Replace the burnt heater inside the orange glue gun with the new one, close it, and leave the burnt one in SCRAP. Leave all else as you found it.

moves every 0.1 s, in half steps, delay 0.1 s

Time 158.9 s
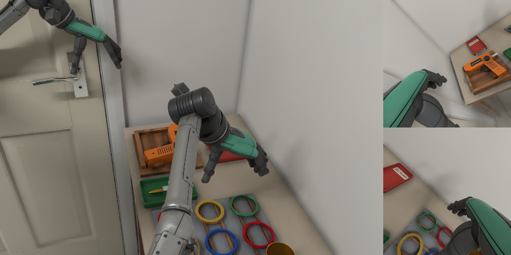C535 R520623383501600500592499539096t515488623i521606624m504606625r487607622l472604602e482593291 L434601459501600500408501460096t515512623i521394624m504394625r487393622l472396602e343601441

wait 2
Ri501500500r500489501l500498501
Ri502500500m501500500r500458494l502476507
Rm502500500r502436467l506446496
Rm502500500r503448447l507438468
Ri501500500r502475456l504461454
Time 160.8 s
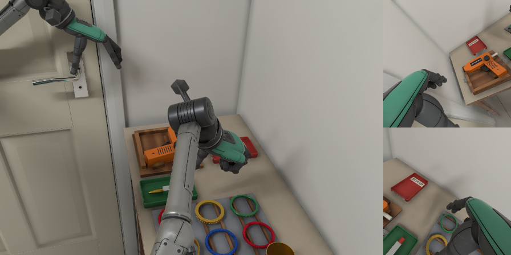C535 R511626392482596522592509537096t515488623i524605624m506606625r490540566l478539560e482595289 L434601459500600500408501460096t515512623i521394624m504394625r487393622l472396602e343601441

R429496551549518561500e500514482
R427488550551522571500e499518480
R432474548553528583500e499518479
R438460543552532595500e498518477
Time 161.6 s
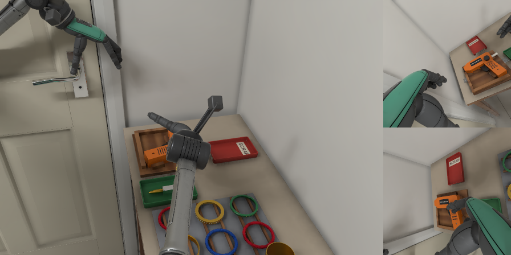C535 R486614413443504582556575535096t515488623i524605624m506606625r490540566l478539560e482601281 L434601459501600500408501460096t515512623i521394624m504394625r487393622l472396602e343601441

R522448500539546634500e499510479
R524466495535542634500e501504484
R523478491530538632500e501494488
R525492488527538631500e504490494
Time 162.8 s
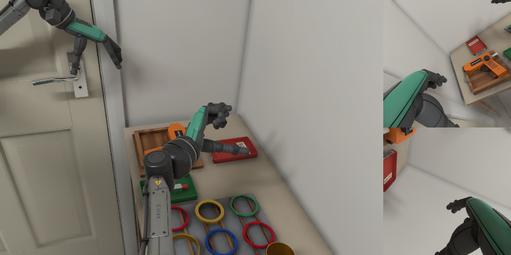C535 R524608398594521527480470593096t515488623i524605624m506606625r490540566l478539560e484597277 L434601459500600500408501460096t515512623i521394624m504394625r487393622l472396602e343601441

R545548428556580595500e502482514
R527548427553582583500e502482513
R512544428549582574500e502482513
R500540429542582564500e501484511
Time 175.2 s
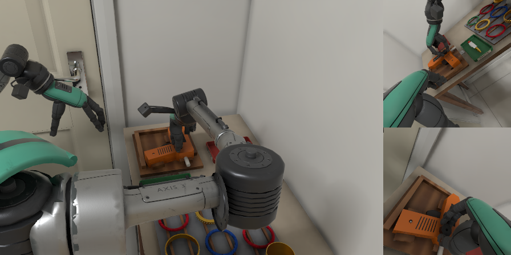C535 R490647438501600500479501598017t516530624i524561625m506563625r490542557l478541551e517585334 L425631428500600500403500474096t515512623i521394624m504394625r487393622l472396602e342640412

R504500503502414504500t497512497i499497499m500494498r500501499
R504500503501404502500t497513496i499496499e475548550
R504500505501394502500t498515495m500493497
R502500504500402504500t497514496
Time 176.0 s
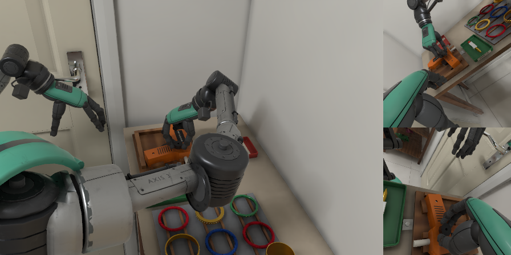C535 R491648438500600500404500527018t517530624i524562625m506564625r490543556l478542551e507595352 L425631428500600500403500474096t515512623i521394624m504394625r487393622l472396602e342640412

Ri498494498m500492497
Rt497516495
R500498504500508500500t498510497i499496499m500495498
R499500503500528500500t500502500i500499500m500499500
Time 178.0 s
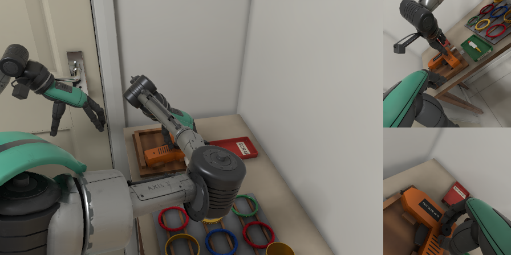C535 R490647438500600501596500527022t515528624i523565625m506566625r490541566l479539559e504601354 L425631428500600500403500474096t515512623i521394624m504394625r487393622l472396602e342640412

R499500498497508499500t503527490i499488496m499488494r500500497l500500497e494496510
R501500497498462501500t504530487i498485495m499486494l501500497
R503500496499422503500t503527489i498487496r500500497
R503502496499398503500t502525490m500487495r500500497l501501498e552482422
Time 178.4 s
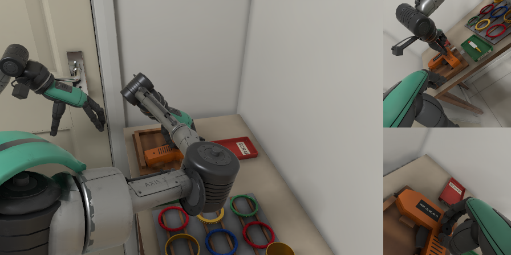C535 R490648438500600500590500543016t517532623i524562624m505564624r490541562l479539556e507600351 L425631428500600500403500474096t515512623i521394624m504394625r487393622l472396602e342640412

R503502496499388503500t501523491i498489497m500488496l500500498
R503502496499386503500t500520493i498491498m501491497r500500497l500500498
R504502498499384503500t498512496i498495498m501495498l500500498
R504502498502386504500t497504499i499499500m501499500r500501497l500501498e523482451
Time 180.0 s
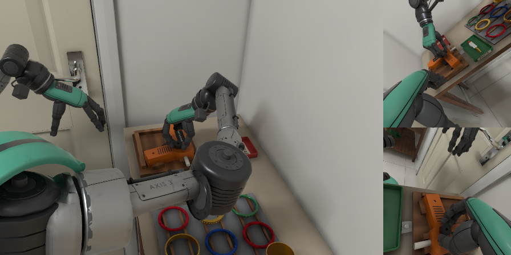C535 R491648438500600500411500545020t516529624i523564625m507565625r490543556l478542551e510597347 L425631428500600500403500474096t515512623i521394624m504394625r487393622l472396602e342640412

R499500498499602498500t500498500i500503500m500503500e540486421
R496500497499602498500t500498500i500503500m500503500
R497502499500598500500t500498500
R498502501500594500500e510496471
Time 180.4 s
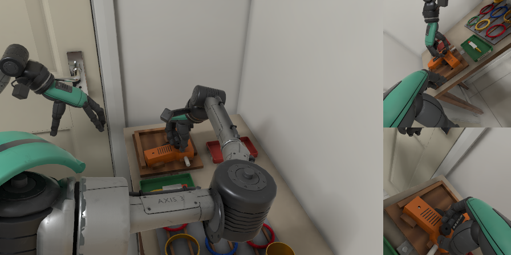C535 R490647438501600500460501591025t515527624i523567625m507568625r490543556l478542551e516594334 L425631428500600500403500474096t515512623i521394624m504394625r487393622l472396602e342640412

R500502500499592498500e499522485
R500502500499596498500
R500502500499606498500m499501500
R501502502498612496500
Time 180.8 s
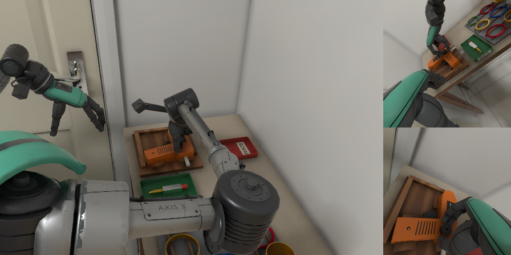C535 R490647438499600500525500597026t515527624i523567625m506568625r490543556l478542551e515597334 L425631428500600500403500474096t515512623i521394624m504394625r487393622l472396602e342640412

R501502502498614496500
R501500502498616496500t500503501i500497501m500497501r500498510l501497509
R500500500498616496500
R498500501498604496500t500503500m501496500
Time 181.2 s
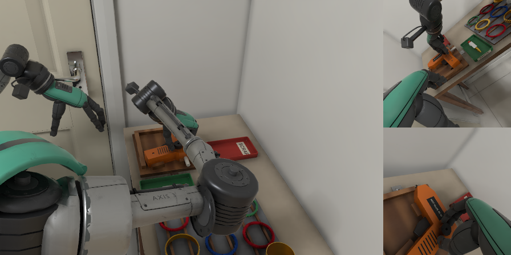C535 R490647438499600501586500551023t515528625i523565626m506567625r490541563l479539558e508602348 L425631428500600500403500474096t515512623i521394624m504394625r487393622l472396602e342640412

R497500499496582497500t500505498i500498499l500500502e452508567
R499500498496542497500t501511497i499495498m500496498r500500498l500501498
R501500497497492499500t501513496i499494498m499494497r500500497l501500497
R501500497498446501500t502517495i499492498m499491497l501500497
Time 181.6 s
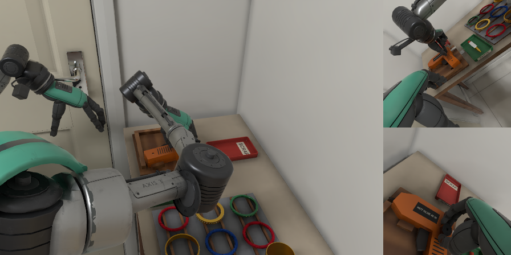C535 R490648438500600501598500518019t515531624i523564625m506566625r490541565l479539559e502603356 L425631428500600500403500474096t515512623i521394624m504394625r487393622l472396602e342640412

R503500496499412503500t502521493i499490497m500489496r500500497l501500497
R503502496499394503500r500500497e553482420
R503502496499388503500t500519494m500491497l500500498
R501502497501386502500t498514496i499495499m500494498r500500497l500500498
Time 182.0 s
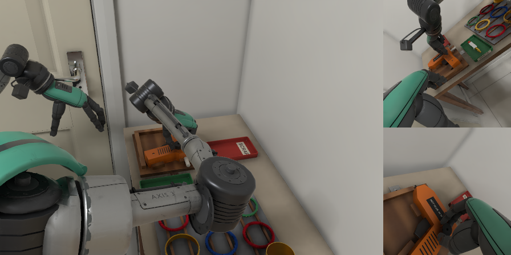C535 R490647438500600499563500578016t517532624i524562625m506564625r490541561l479539555e512600341 L425631428500600500403500474096t515512623i521394624m504394625r487393622l472396602e342640412

R502502499502386504500t497506498i499499500m500498499l500500498
R504502498502388504500t497505498r500501497l500501498e521478457
R504502500500396504500t497504499i500499500m500498500
R503502501502402504500t498506498m500497499l500501499
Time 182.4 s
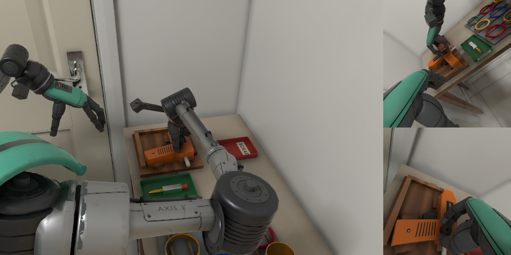C535 R490647437501600499492501600019t516530624i523563625m506565625r490541558l479540553e516596332 L425631428500600500403500474096t515512623i521394624m504394625r487393622l472396602e342640412

R504500503502404504500t498511497i500496499m500496498r499501499l500501499
R504500503502404504500e487506537
R504500503502400504500m500496499r500501499l500501499
R503498505502394504500t498512497r500501499
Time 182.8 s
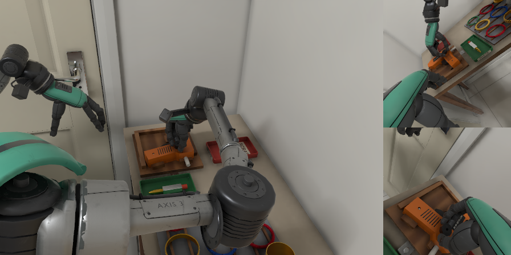C535 R491648437501600500440501580018t516531624i524563625m506565624r490542557l478541552e515597336 L425631427500600500403500474096t515512623i521394624m504394625r487393622l472396602e342640412

R500498504502402504500
R500496504501422502500t498509497m500495498
R500496504501468502500t499504499i499498500m500498500
R499498503500516500500t499500500i500501500m500501500
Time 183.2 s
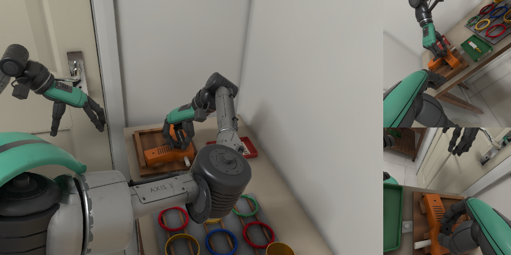C535 R491648437500600500405500532018t517531624i524563625m506565625r490543556l478542551e508598350 L425631428500600500403500474096t515512623i521394624m504394625r487393622l472396602e342640412

R499500503499562498500t499500500m500502500e531498443
R498500501499592498500t500499500i500502500m500502500
R499500498500604500500t500498500i500502500m500503500
R496502497500602500500t500497500i500503500m500504500
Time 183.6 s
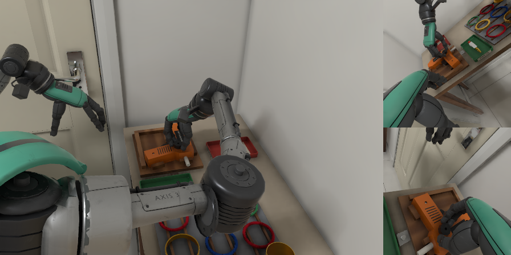C535 R491647438501600500429501570022t516529624i524565625m506567625r490543556l478542551e512598342 L425631428500600500403500474096t515512623i521394624m504394625r487393622l472396602e342640412

R497502499499596498500i500503500m500502500
R498502501499594498500i500503500e506504475
R500502500499596498500i500503500e496528491
R500502500499604498500
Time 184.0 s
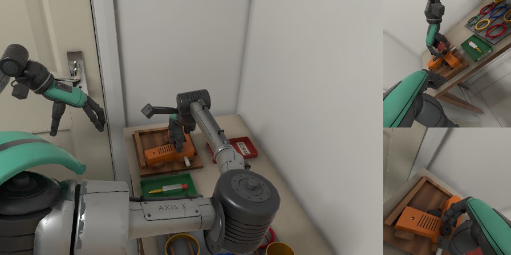C535 R490647438500600500487500599027t516526624i524568625m506569625r490543556l478542551e516596333 L425631428500600500403500474096t515512623i521394624m504394625r487393622l472396602e342640412

R501502502501610497500i500502500
R501502502500614496500
R501502502498614496500t499502500i499500500m500498500r500498510l501497509
R501500502496616497500t499504500i499496500m500496500
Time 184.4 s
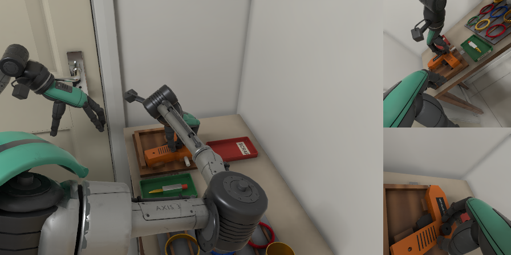C535 R490647438500600501558499581028t516526624i524570625m506569625r490543556l478542551e513602337 L425631428500600500403500474096t515512623i521394624m504394625r487393622l472396602e342640412

R500500500496612497500m500496500e445514588
R497500499498594496500m500496500l500500502
R497498499498572496500t501507498m500497499
R500500500497542499500t503520493i499492497m500491496r500500497l500500498
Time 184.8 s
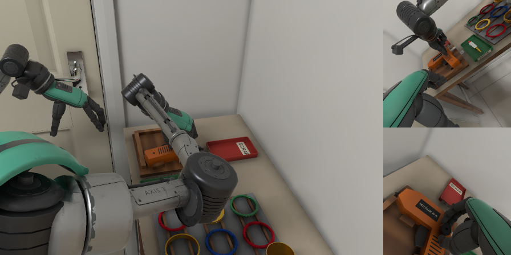C535 R490647438500600501598500520021t514529624i523566625m506566625r490541566l479539560e501606355 L425631428500600500403500474096t515512623i521394624m504394625r487393622l472396602e342640412

R500500500497518499500t504529488i499487496m499487494l501500497
Rt503526490i499489496r500500497
Rt503523492i499491498r500500497l501501497
Rt502516495i499494499m500490497r500500497
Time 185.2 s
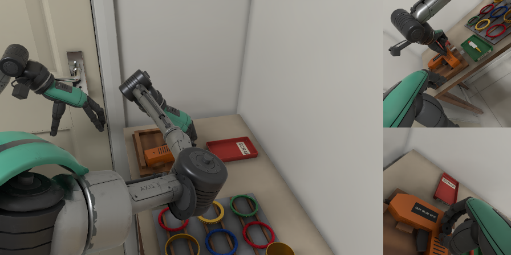C535 R490648438500600500599499512017t515532623i524564624m506565625r490541563l479539557e500606357 L425631428500600500403500474096t515512623i521394624m504394625r487393622l472396602e342640412

R501498497500490500500t501515495m500491497l501500498
R501500497499470503500t501513496i499496499m500492497r500500497l500500498
R502500499499442503500t501510497i499496499m500494498l500500498e538488458
R502500499499414503500t500510497i499497499r500501497l500500498
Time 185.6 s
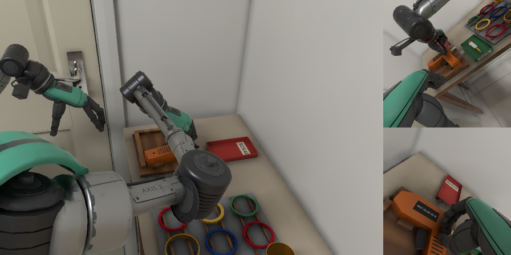C535 R490647438500600500597500525018t516532624i524564625m506565625r490540560l479539554e501606355 L425631428500600500403500474096t515512623i521394624m504394625r487393622l472396602e342640412

R501502497501396502500t500509497m500495498l500501498
R501502497501388502500t499511497m500494498r500501498e551482416
R501502497502386504500t499514496i500495499m500493497r500501498
R502502499500384504500t500517494i499493498m500491496l500501499
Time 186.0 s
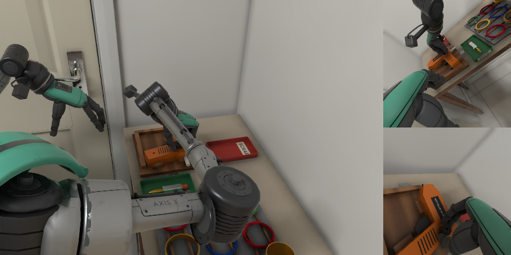C535 R490647438501600500557500582019t516531624i523565625m506565625r490541557l479540552e511603341 L425631428500600500403500474096t515512623i521394624m504394625r487393622l472396602e342640412

R502502499500388504500t500518494r499501499
R502502499502394504500i499493498r499501499l500501499e514476478
R502500499502398504500
R501500502502400504500
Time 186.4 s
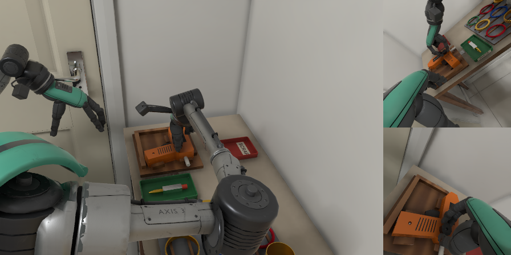C535 R490647438501600500485501599018t516531624i523564625m506565624r490542556l478541551e516599332 L425631428500600500403500474096t515512623i521394624m504394625r487393622l472396602e342640412

R501498502502400504500t500519494m499490497
R501498502502396504500
R499498503500392504500
R499498503500404504500t499517494m500491496
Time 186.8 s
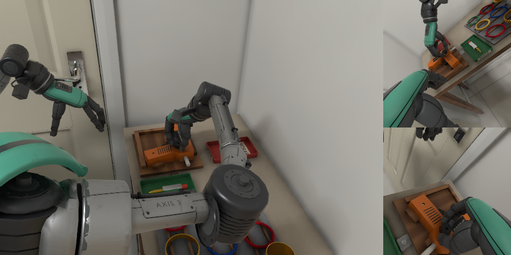C535 R491648437501600500425501566018t516532624i523564625m506565625r490543556l478542551e513600339 L425631428500600500403500474096t515512623i521394624m504394625r487393622l472396602e342640412

R497496504502426504500t499513496i499494499m500492497
R497496504501472502500t499506499i500498500m500497499e484490527
R496498502500520500500t500501500i500501500m500501500
R500500500499566498500t499500500m500502500
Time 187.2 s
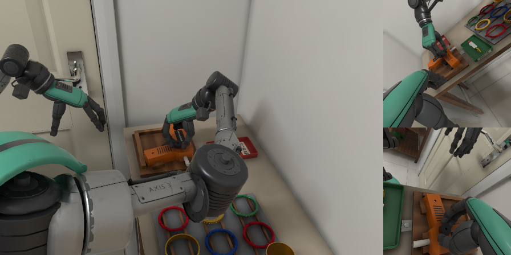C535 R491647438500600500408500538020t516530625i524564625m506565625r490543556l478542551e508599349 L425631428500600500403500474096t515512623i521394624m504394625r487393622l472396602e342640412

R499502498499596498500t500499500i500502500m500502500
R499502498499606498500t500499499i500503500m500503500
R496502497499604498500t501497499i500503500m500503500e528482438
R495502498500600500500i500503499e516494459
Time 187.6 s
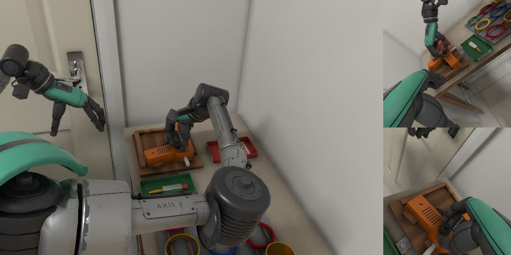C535 R491647438501600500444501583024t515528624i524567625m506567625r490543556l478542551e513600338 L425631428500600500403500474096t515512623i521394624m504394625r487393622l472396602e342640412

R497502499500600500500i500503500e501524475
R498502501499604498500t500498500i500501500m500501500r500499502l500499501
R503500501499610498500i500499501
R501500502499614498500
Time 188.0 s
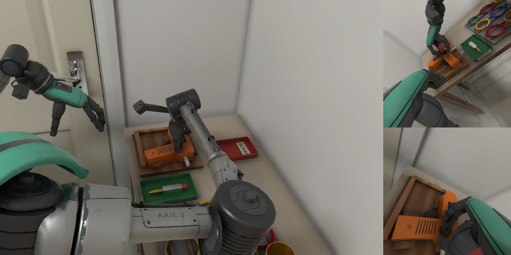C535 R490647438500600500511500599028t516526623i524570625m506569625r490542556l478541551e515602332 L425631428500600500403500474096t515512623i521394624m504394625r487393622l472396602e342640412

R501500502498616496500r500500501l501500501
R498500501498616496500t499502501i500497500m500496500r500499509l501498508
R498500501498614496500t499503501i500495500
R498500501496606497500i500496500m500496501
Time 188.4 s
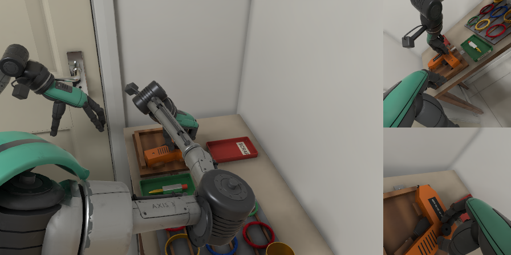C535 R490647438499600501578500562026t515526624i524567625m506568625r490541562l478539556e509606342 L425631428500600500403500474096t515512623i521394624m504394625r487393622l472396602e342640412

R500500500496586497500t500502500i500499500m500499500
R499500498496552497500t501513496i499494498m500494498r500500498l501501499
R498500496497504499500t502522492i498490496m500490495r500500497l501500497e498494505
R501500497498456501500t502522492i498490496m500489495l501501497e528488471
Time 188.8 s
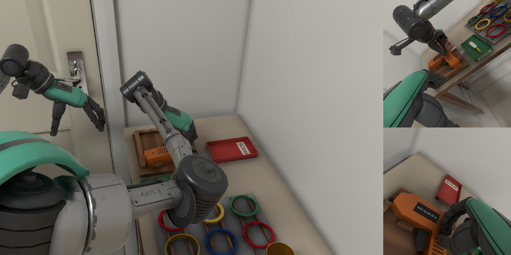C535 R490647438500600501598500518019t515530624i524563625m506565625r490541565l479539559e500609355 L425631428500600500403500474096t515512623i521394624m504394625r487393622l472396602e342640412

R503500496498418501500t502521493i499489497m499488496r500500497l501500497
R503500496499396503500t502523491i499488496m499487495r500500497
R501500497499388503500t501523492i499488497m499488496l500500498e554480417
R501500497499386503500t500520493i498491497m500490496r500500497l500500498
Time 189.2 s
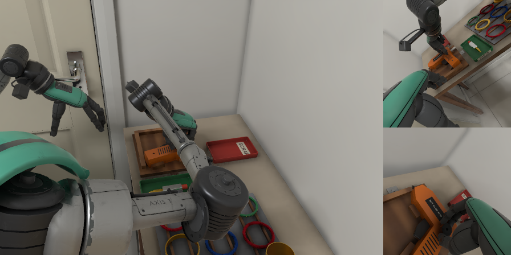C535 R490647438500600500573500568017t517531624i524562625m506564625r490540561l479539555e507607345 L425631428500600500403500474096t515512623i521394624m504394625r487393622l472396602e342640412

R501500497502386504500t499516495i498493498m500493497l500500498
R501500497502388504500t498512496i499495498m501494498r500501497l500501498
R502500499502392504500t498509497i500496499m500496498r500501497l500501498e515474475
R503500501500396504500t498508498m500496499
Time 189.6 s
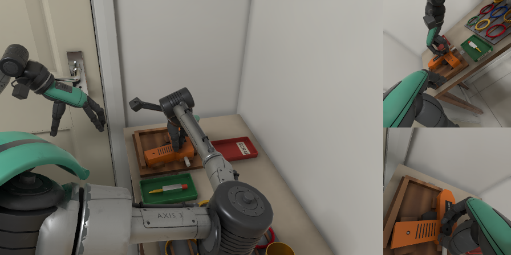C535 R490647438501600499495501600018t516531624i524563625m506564625r490541558l478540553e515602332 L425631428500600500403500474096t515512623i521394624m504394625r487393622l472396602e342640412

R503498501502398504500r500501498l500501499
R503498501502398504500t499511497i499495499m500495498l500501499
R504498503502392504500t499511497i499496499r500501499
R502498504502390504500i499495499m500494498r500501499l500501499
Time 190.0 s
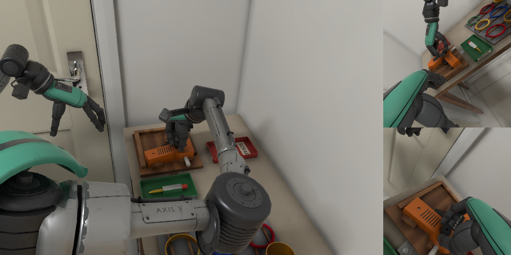C535 R491647437501600499432501573018t516530624i524563625m506564625r490542556l478541551e512602339 L425631428500600500403500474096t515512623i521394624m504394625r487393622l472396602e342640412

R502496504502404504500t498509498m500495499
R499496503502426504500t498508498i499496499m500496499
R499496503501472502500t499503499i500498499m500498499e487490528
R499498503500520500500t500500499i500501500m500500499
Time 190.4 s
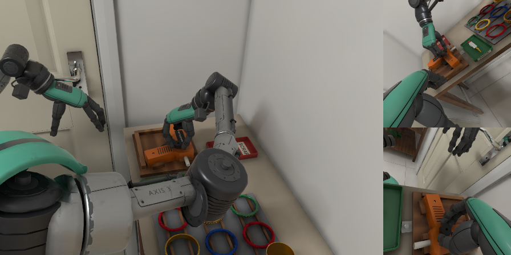C535 R491647438500600500405500532019t516530624i524563625m506564625r490543556l478542550e506601351 L425631428500600500403500474096t515512623i521394624m504394625r487393622l472396602e342640412

R500500500499566498500t500499500m500502500l500499501
R500500500499594498500t500499500i500502500m500502500
R499500498500604500500t500498500i500503500m500503500
R496500497500604500500t500497500i500504500m500504500e530486437
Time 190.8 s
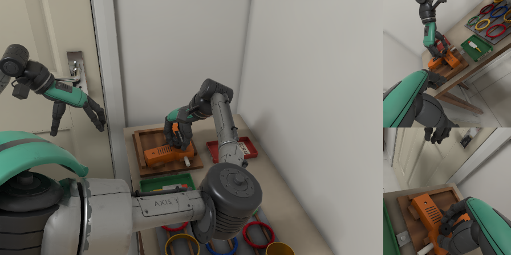C535 R491647438501600500437501578023t516527624i524566625m506567625r490543556l478541551e513602338 L425631428500600500403500474096t515512623i521394624m504394625r487393622l472396602e342640412

R496502497500602500500m500502500e517498456
R497502499499602498500i500503500r500499501e500526476
R498502501499604498500t500499500r500499502l501500501
R499502503499610498500
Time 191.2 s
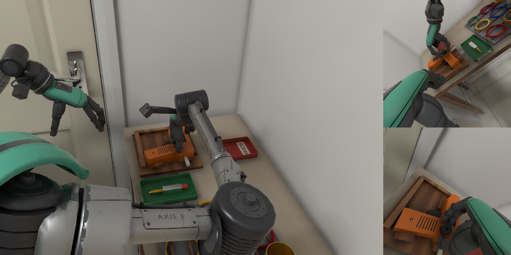C535 R490647437500600500493500600028t516525624i524568625m506569625r490542556l478541551e515602332 L425631428500600500403500474096t515512623i521394624m504394625r487393622l472396602e342640412

R501502502499614498500r500499502l501500501
R500500500498614496500m500501500l500500502
R500500500498614496500t499503500i500497500m500497500r500499508l501498507
R499500503498614496500t499504500i500496500m500496500
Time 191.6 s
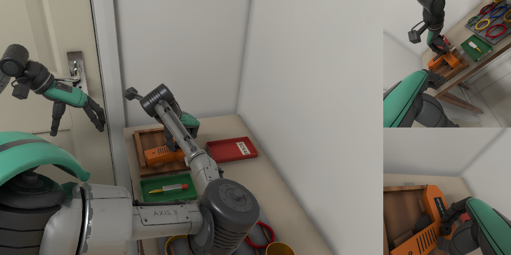C535 R490647438499600501564500577029t516525624i524569625m506569625r490541559l478541553e511607338 L425631428500600500403500474096t515512623i521394624m504394625r487393622l472396602e342640412

R498500501498608496500i500496500
R497498499496588497500i499499500m500499500
R499500498496552497500t502518495i499492498m500492497r500500499l500500499
R499500498496502500500t504533486i498485494m499485493r500500497l500500497
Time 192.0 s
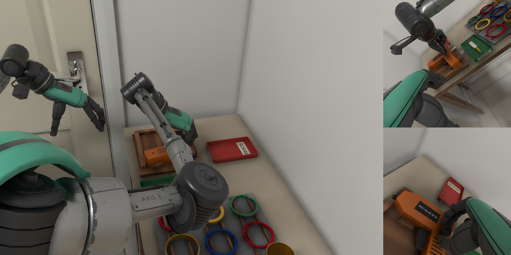C535 R490647438500600501598500520022t515529624i524565625m506566625r490540565l479539559e500611353 L425631428500600500403500474096t515512623i521394624m504394625r487393622l472396602e342640412

R501500497498456501500t505536483i498483493m499481491l501500497e529490468
R501500497499418503500t503531486i498486495m499483492r500500497
R503500496499396503500t502529488m500484494r500500497l501501498
R501502497499388503500t500526490i498488497m500486495l500500498e554480417
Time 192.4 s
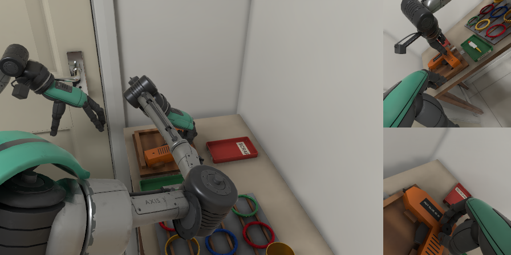C535 R490647438500600500585500553016t517533623i524563624m505564624r490540562l479539556e503610349 L425631428500600500403500474096t515512623i521394624m504394625r487393622l472396602e342640412

R501502497501386502500t499521492i498490497m501489496r500500497l500500498
R501502497502386504500t498516494i499493498m501492497l500500498
R503502496500386504500t497511497i499496499m501495498r500501497l500501498
R502502499500390504500t497507498i499498499m500496499l500501498e518476478
